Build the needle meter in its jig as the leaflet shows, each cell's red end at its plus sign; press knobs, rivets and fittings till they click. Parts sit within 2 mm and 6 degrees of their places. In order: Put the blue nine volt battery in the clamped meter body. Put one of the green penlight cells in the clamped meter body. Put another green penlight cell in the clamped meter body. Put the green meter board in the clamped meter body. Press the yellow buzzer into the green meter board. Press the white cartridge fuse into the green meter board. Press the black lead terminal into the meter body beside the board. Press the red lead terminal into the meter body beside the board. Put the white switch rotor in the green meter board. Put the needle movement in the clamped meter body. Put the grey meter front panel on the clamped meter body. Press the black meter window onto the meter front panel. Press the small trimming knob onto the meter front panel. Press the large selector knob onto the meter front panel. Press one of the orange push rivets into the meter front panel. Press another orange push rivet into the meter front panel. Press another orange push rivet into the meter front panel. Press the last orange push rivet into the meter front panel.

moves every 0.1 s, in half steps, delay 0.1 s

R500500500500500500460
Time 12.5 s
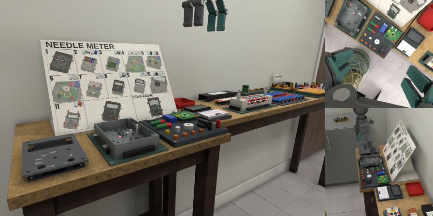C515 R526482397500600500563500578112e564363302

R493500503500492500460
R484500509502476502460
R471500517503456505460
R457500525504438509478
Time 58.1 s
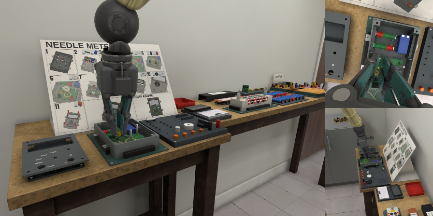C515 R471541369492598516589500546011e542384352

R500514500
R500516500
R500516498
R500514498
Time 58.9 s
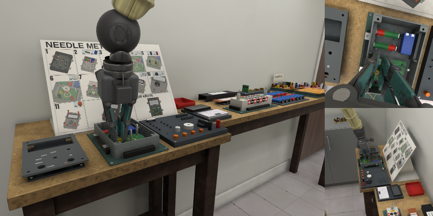C515 R471545369491598515588501547011e538386352

R500510498502500500500
R500516498
R500518498
R500516500
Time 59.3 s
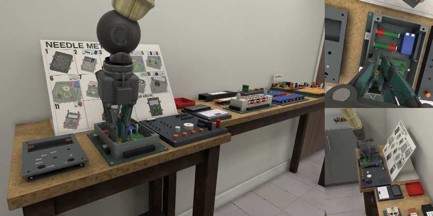C515 R471546369491598516588501547011e537386350

R500510500
R500504500
R500502500
hold
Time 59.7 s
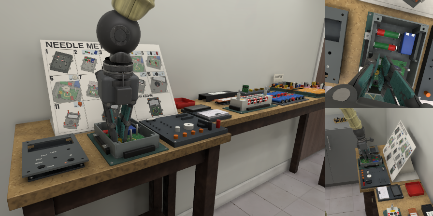C515 R471546369491598516588501547011e538386350

hold
R500502500500502500510
R500502500500502500504
R500500500500500500500
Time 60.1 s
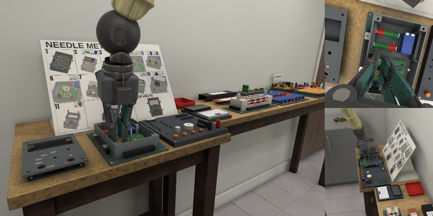C515 R471546369491598516589501546015e537386350

hold
hold
hold
R500490498
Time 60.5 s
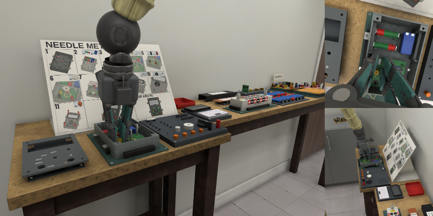C515 R471546369491598516589501546015e537386350

R500474500
R500462500e534482512
R500460500
R500470500
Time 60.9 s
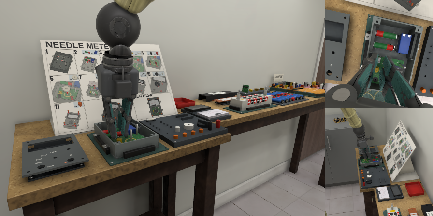C515 R471541369491598516589501546015e541384351

R498486498
hold
R500500500
hold
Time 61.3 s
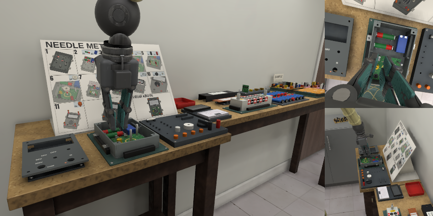C515 R471537369491598516589501546015e545382352

R503494509500500500525
R506486521498498500500
R517482544494498497500
R526484570492496497500
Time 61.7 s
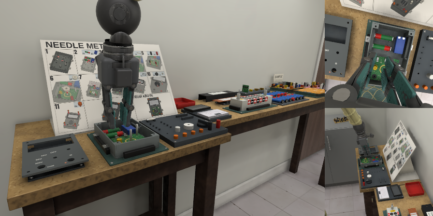C515 R472536371491598516588501547033e547382354

R531490587491494494500e569524602
R532496593491494494500e570534606
R534500594491494494500e566538597
R534502594491494494500e560540586
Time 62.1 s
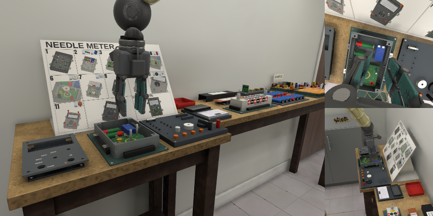C515 R478533388494599509587501550040e561387374

R532510591491494494500e551544576
R529522587493496495500e539548566
R522528567495496495500e523542551
R515530543e508532534
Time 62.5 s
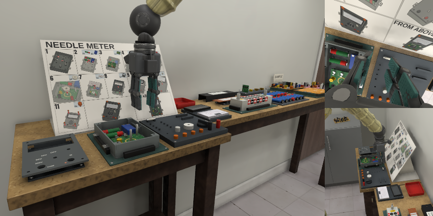C515 R485535408498600502585501553040e573396392

R506524521500498498500e497520518
R503518507e493510507
R500510502500500500500e493504503
R500506500
